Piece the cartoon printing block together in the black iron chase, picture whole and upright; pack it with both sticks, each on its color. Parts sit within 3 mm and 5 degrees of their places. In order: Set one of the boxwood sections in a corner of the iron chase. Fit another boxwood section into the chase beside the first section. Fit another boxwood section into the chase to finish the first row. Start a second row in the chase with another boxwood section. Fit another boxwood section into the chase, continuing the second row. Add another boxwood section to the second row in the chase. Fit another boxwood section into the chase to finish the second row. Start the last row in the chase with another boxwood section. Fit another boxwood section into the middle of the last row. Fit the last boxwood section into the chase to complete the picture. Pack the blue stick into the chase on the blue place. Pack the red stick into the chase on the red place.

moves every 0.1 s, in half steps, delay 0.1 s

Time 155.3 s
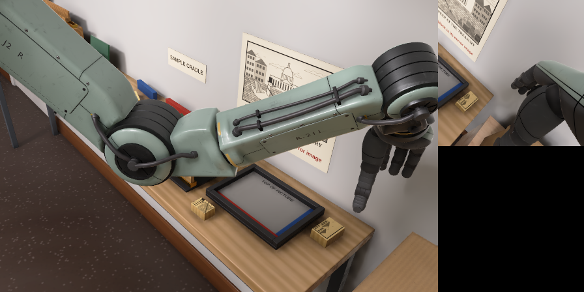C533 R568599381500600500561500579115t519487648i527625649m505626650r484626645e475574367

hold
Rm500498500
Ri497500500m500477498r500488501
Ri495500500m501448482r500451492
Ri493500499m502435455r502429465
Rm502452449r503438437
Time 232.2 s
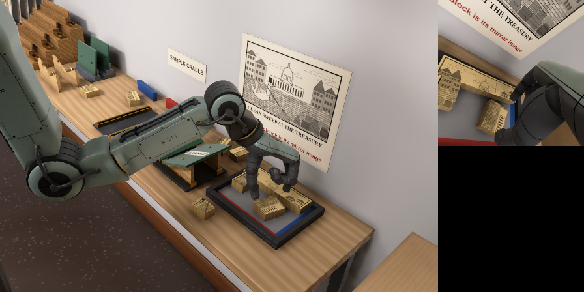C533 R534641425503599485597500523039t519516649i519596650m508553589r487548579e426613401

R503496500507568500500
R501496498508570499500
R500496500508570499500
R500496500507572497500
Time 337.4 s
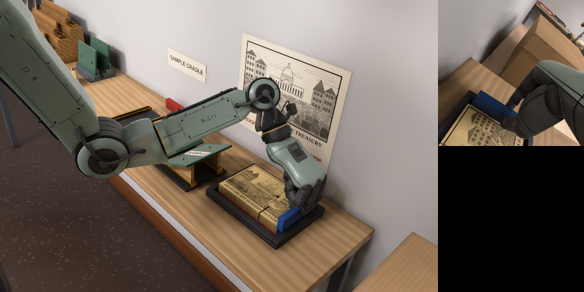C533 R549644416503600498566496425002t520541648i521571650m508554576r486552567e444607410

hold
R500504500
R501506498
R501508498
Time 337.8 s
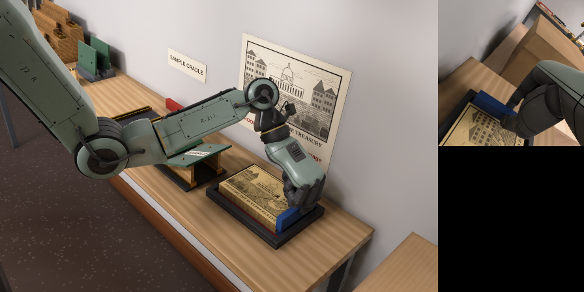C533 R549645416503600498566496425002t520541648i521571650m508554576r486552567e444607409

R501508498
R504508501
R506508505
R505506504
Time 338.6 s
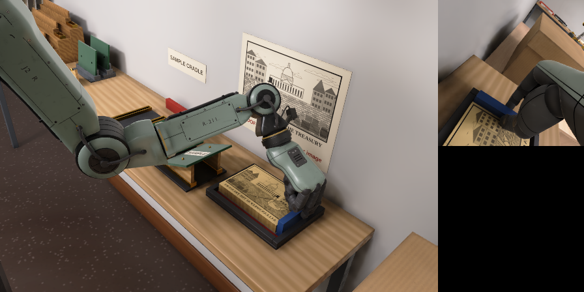C533 R550648416503600498566496425003t520540649i522571651m508554576r486552567e445606410

Rt500499500
Ri500501500
Rt500497500i499503500
Rt500495500i499504499
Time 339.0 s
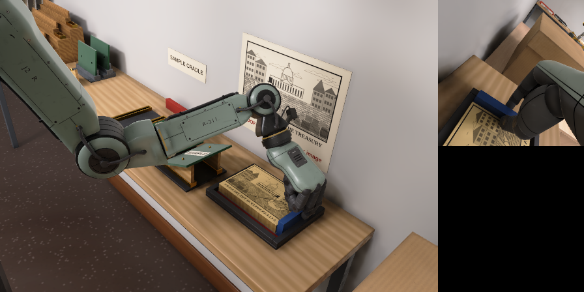C533 R550648416503600498566496425005t520540648i521574651m508554576r486552567e445606410

Ri499503499
Rt500495500i500501500
hold
hold
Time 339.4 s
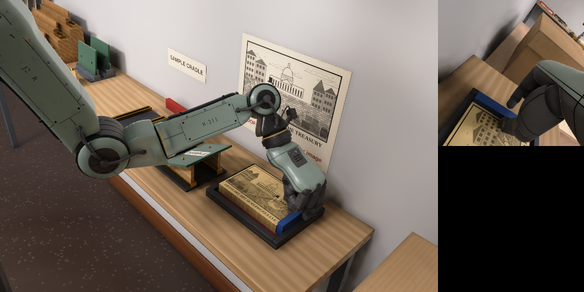C533 R550648416503600498566496425010t520536648i521577650m508554576r486552567e445606410

R500500500
R500494500
R500486500
R500472500t500501501m500500502r500498504
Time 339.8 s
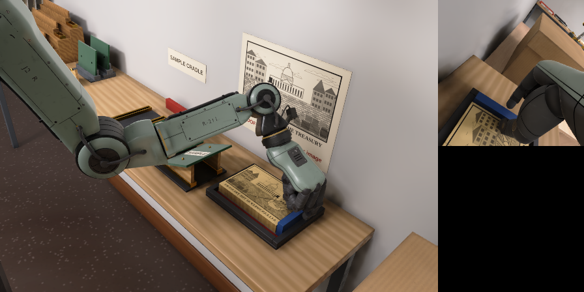C533 R550647416503600498566496425012t519534648i521577651m508554576r486552567e445606410

R500464500t500502501m500498509r500499506
R500476500m500499506r500499506
Rt500502500m500499509r500499507
Rm500500506r500499506
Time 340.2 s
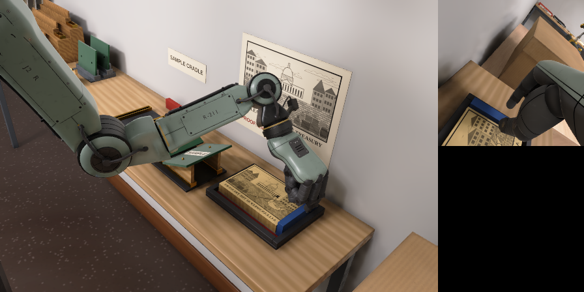C533 R550642416503600498566496425009t520536649i521577651m508553583r486550574e446606410

Rm500500506r500498505
R498496503t500499500r500499503
R488482521498494499500t500498500i500501500m500500502
R474468540498484496500
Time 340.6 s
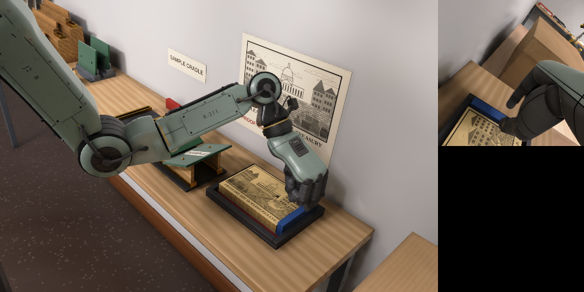C533 R549640418504600497567496426010t520536649i521577651m508552589r486549579e445606411

R457454563499476494500
R447444580497470493500
R441444593497466493500
R437452598499464492500
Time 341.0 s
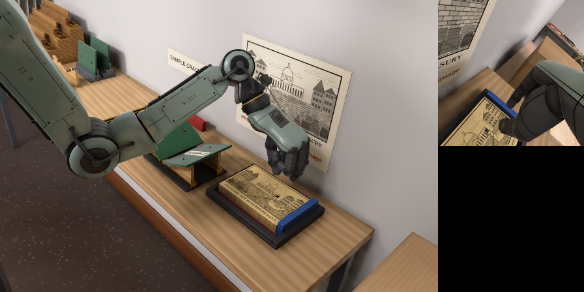C533 R538629435510599497581490442011t519535649i521577651m508552589r486549579e436609413

R433466600500462490500
R431478603500460490500
R431488606501458491500
R431496606501458491500
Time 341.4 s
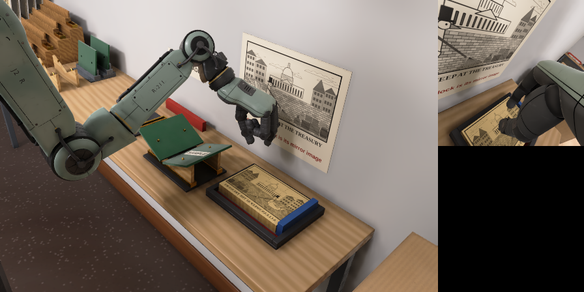C533 R524623457518598500593483469011t519535649i521577651m508552589r486549579e425612413

R431500606503458490500
R430502607504458491500
R429502606506458492500
R431502606506456492500
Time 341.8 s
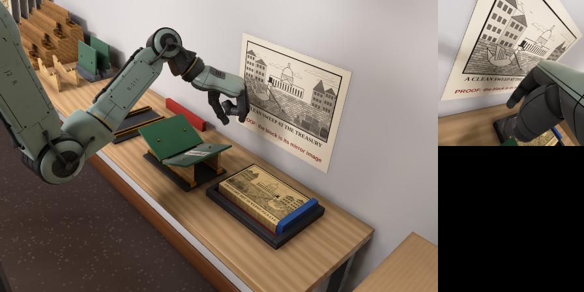C533 R509623481524597508597476499011t519535649i521577651m508552589r486549579e417614412

R431504606507456490500
R431506606509458491500
R432514604509458494500
R434524603509458494500
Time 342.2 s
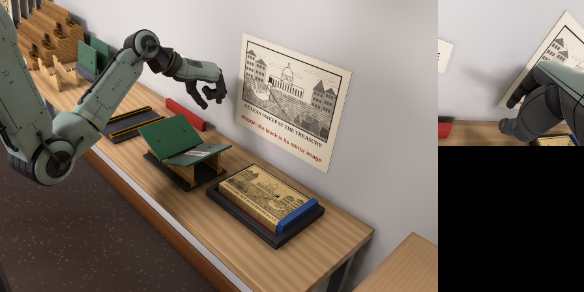C533 R494624504526594521591469528011t519535649i521577651m508552589r486549579e413614411

R435536601509458494500
R437546598509460494500
R444554588511464495500
R451556578510466497500
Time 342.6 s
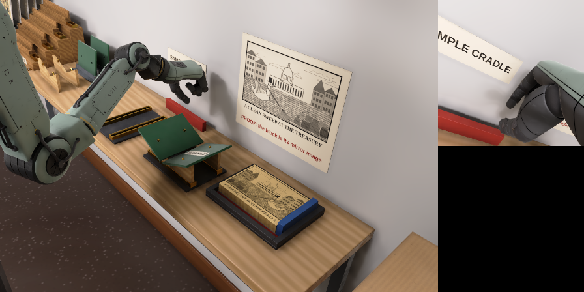C533 R480633526523592533578462551011t519535649i521577651m508552589r486549579e412614412

R464550558507474497500
R477540535506484499500
R488524516
hold
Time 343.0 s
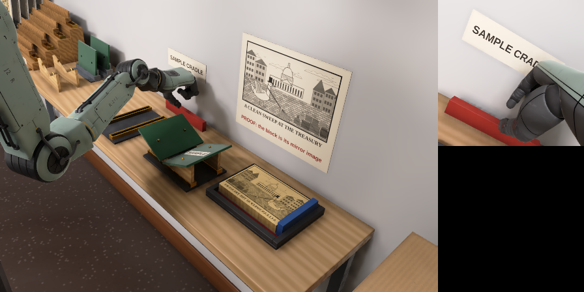C533 R474641535519590538570460559011t519535649i521577651m508552589r486549579e412614413

R500502500
hold
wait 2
R505516506
R509534511
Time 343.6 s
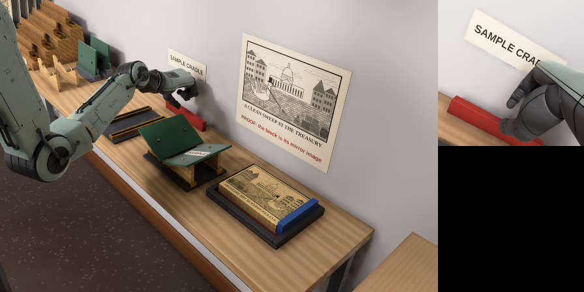C533 R474642535519590539570460559011t519535649i521577651m508552589r486549579e412614413

R509540511500498500500
R507538507
R503530502
R500520500t500503500i500496500
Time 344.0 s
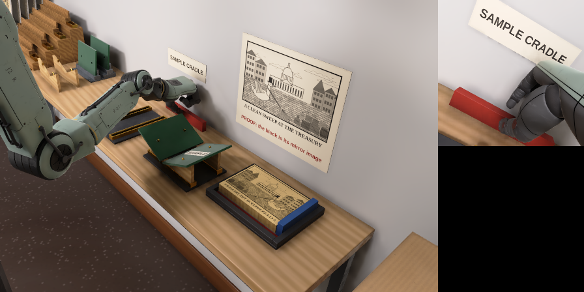C533 R476651537519590539570460560011t519535649i521577651m508552589r486549579e413614415

R498512499t500506500i501493500
Rt500506500
R500502500t500506500i501493500
Rt500503499i500495499
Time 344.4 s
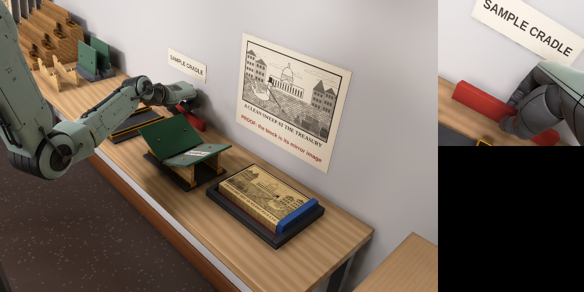C533 R476653537519590539570460560005t520538649i521573651m508552589r486549579e413614415

Rt500508497i501490496m500500497r500500498
Rt501513496i502486495m500499496r500500496
Rt501514495
Rt502515496m500500496r500500497
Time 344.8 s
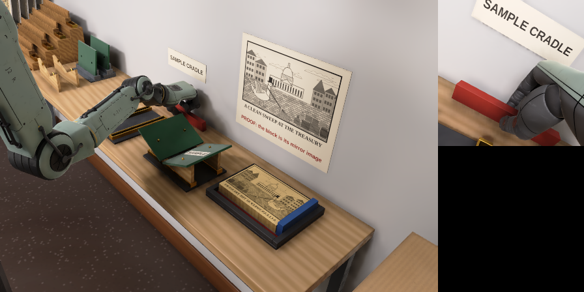C533 R476653537519590539570460560003t519539649i521569650m508552587r486549577e413614415

Rm500500496r500500497
Rm500500496r500500497
R500496500i502488496m500500496r500501497
R501480498m500500496r500501497
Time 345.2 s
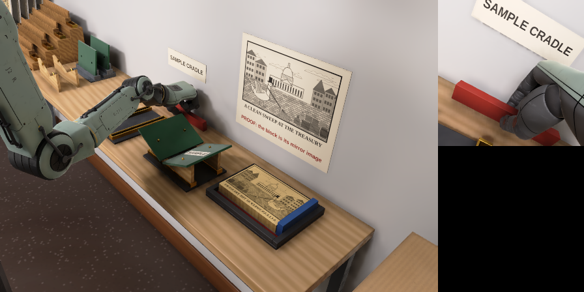C533 R476653537519590539570460560002t519539649i521570650m508552582r486549573e413614415

R502460494
R505440476500500503500m500500497r500501497
R507426456501502506500
R513422433500502510500m500501498r500501497
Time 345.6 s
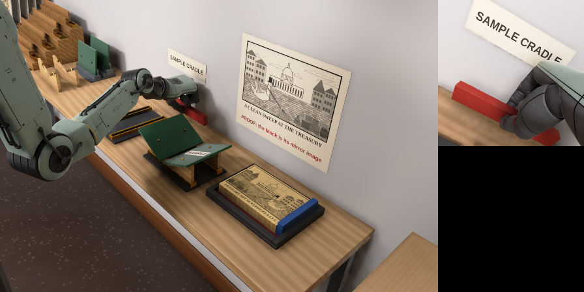C533 R477643533518590539570461559002t519539649i521570650m508552578r486550570e412614412

R517422414499500512500
R520424404501500513500
R522428398501500513500m500501499r500501500
R524438392501498513500
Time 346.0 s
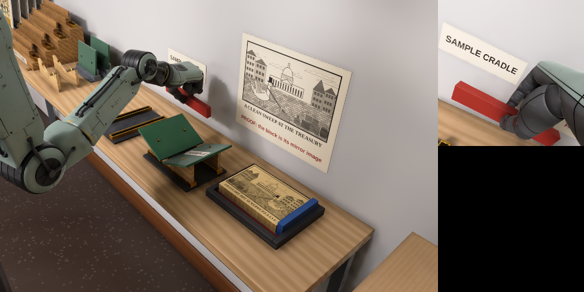C533 R480626514510591540574466558003t519539649i522570650m508553577r486551567e410615403

R525450390502498511500
R526470395503496510500
R526486403504494508500
R527496408505492506500
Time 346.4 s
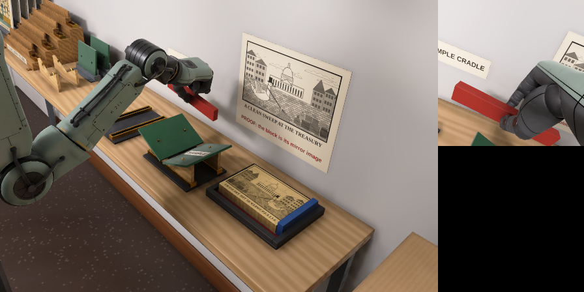C533 R485617491502590543575470560003t519539649i522570650m508554576r486552568e406616397

R526502413504488505500
R526502415505488504500
R526502415506488505500
R526500415506486505500
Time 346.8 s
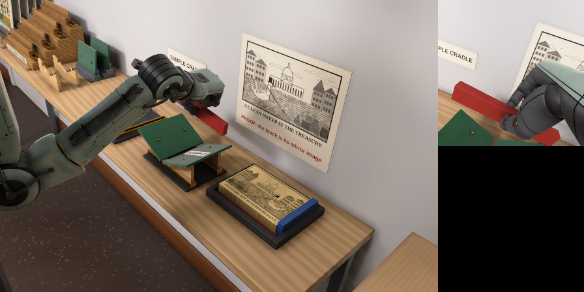C533 R490616473495588547570470564003t519539649i522570650m508554576r486552568e404616395

R527496414506486505500
R530494411506488502500
R531494399504490501500
R532500390501492498500
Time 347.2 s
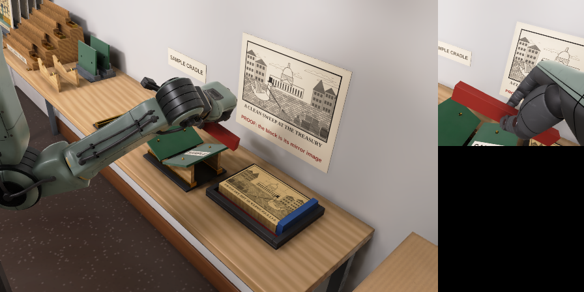C533 R496615453489585551564467569003t519539649i522570650m508554576r486552568e410616396

R530514386497500493500
R528536389494508491500
R522558398491514486500
R518574407487516481500
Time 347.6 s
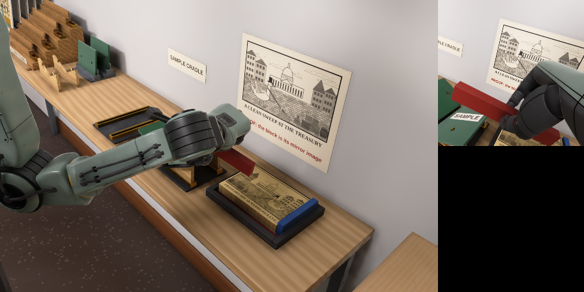C533 R503620429496586550564464568003t519539649i522570650m508554576r486552568e411616394

R514584419487520481500
R512582432487520483500
R509568450489514487500
R506548467491510491500
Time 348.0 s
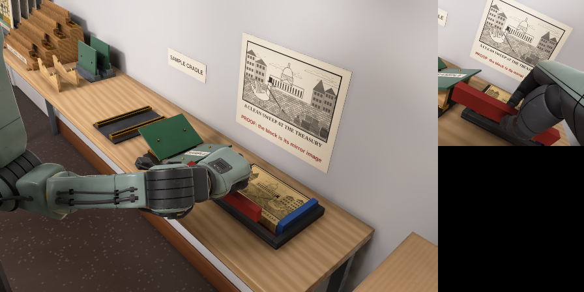C533 R506637413514589542567460563003t519539649i522570650m508554576r486552568e403616396

R502524487
hold
R498500499
hold
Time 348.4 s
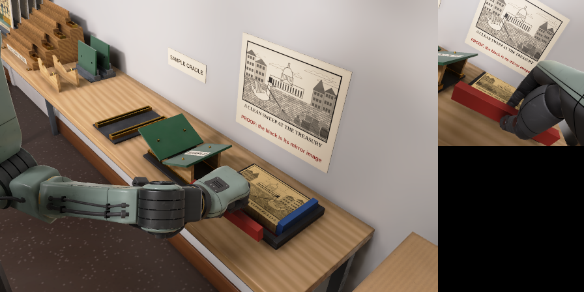C533 R507641410517590540568460561003t519539649i522570650m508554576r486552568e401616396

R500502500498500503500
R503506502490502510500
R505512504486504517500
R505522504486504519500
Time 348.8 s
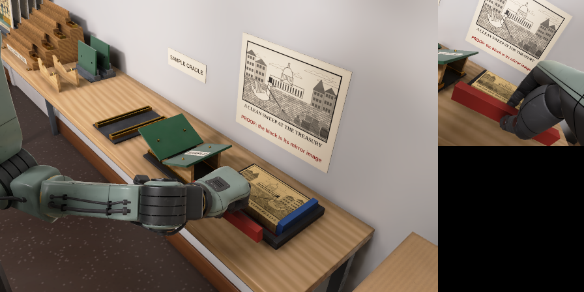C533 R507643410513593535571467562003t519539649i522570650m508554576r486552568e403616396

R504528501488502516500
R502528501t504514496
R500526500496500502500
R500522500
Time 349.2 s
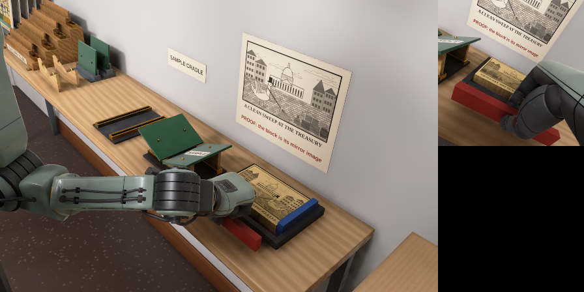C533 R508649410504596528574478563003t520539649i522570650m508554576r486552568e405616395

R499518502
R500512500
R500508500t501509498i501493498
Rt500502500i500499500
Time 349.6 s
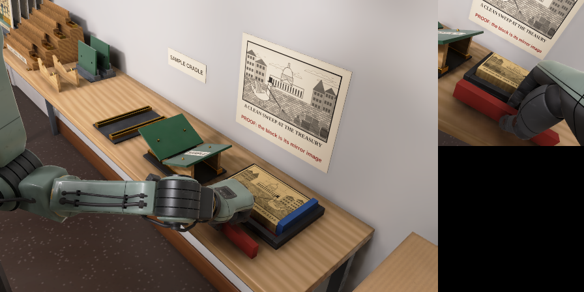C533 R508653410504596528574478564003t521539649i522570650m508554576r486552568e404616395

Rt500499500i500501500
hold
Rt500499500i500501500
hold
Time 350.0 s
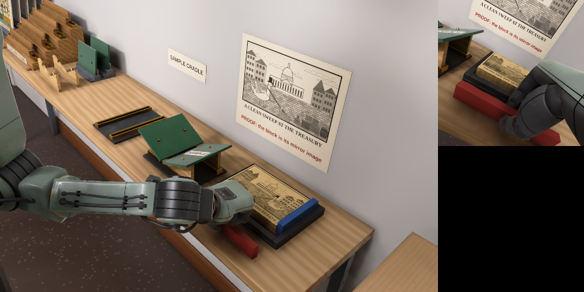C533 R508653410504596528574478564006t520537649i521571650m508554576r486552568e404616395

Rt500496500i499504500
Ri499504499
hold
Rt500500499i500503500m500498504r500498505
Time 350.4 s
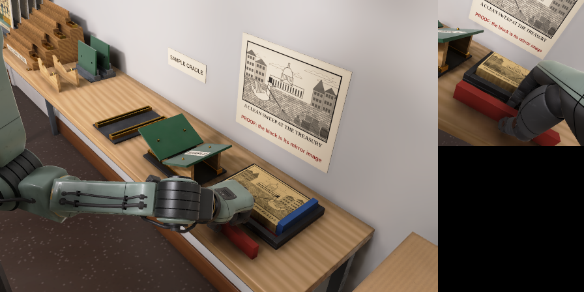C533 R508653410504596528574478564011t520534649i521575650m508554576r486552568e404616395

Rt500502499m500497506r500499506
Rm500500507r500499506
Rm500500505r500499506
Rr500499505
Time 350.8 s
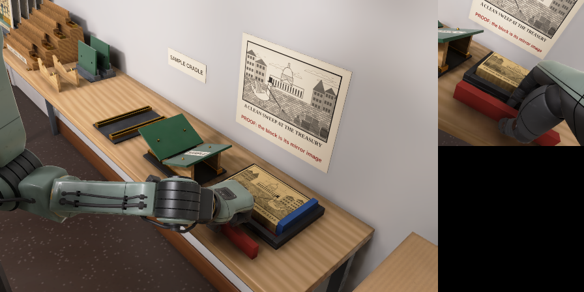C533 R508653410504596528574478564010t520535648i521577650m508552582r486550574e404616395

Rt499500500m500500503r500498505
Rr500499503
Rm500500503
R500498500494502501500t500498501i500502500m499500503
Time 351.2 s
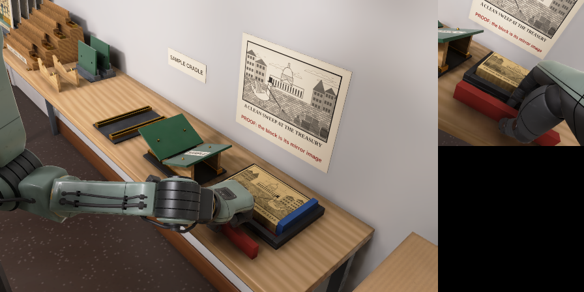C533 R508653410504596528574478564010t520535648i521577650m508552586r486548579e404616395

R499498504480504503500i499502500
R500496507468504507500t500499500m500501503
R500494510464504506500
R501494508469504505500
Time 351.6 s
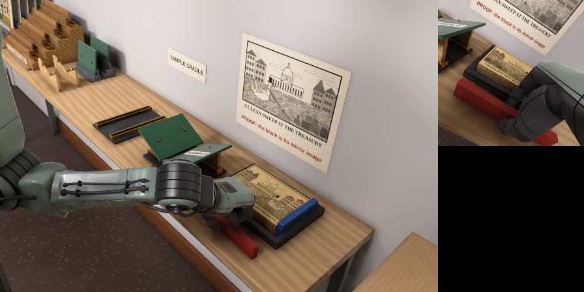C533 R507652410502599511576492564013t519534649i520579650m508552589r486548580e404616395

R500496503483502503500
R500494500
R500496500
R500496500
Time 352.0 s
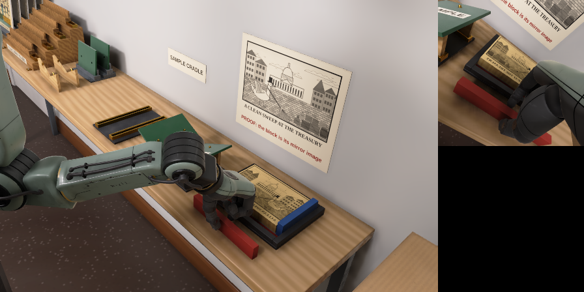C533 R507651410500600500577500563013t519534649i520579650m508553590r486548580e405616395

Rt500501500i500498500
Rt500504500i501495500
Rt500505500i501494500
Ri501494500
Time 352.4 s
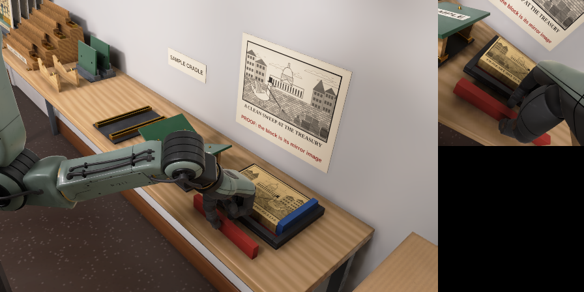C533 R507651410500600500577500564009t520536649i521576650m508553590r486548580e405616395

Rt500504500i501494500
Rt500504500i501495500
Rt500501500i500499500
Rt500503499i500495498m500500499r500500499
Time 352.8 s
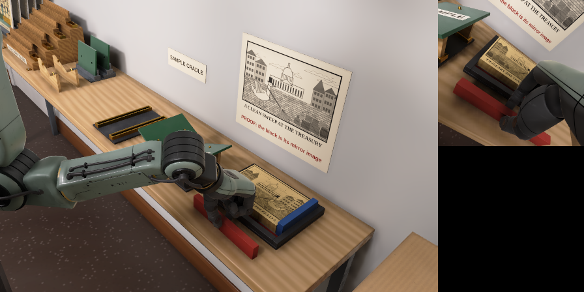C533 R507651410500600500577500564004t520539649i522571651m508553590r486548580e405616395

Rt501508497i501490496m500499496r500500497
Rt501512496i502487495r500500496
Rt501513496i502488496m500500496
Rm500500496r500500497
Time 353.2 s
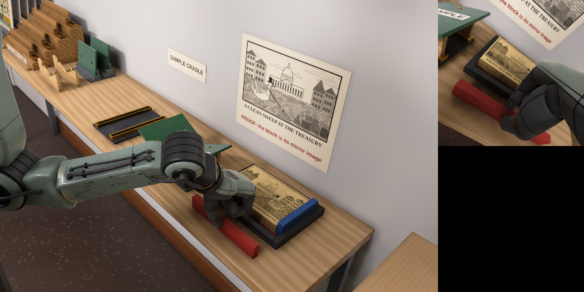C533 R507651410500600500577500564002t519539648i522569650m508552586r486548576e405616395

Rm500500496r500500497
Rm500500496r500500497
Rm500500496r500501497
Rm500500496r500501497
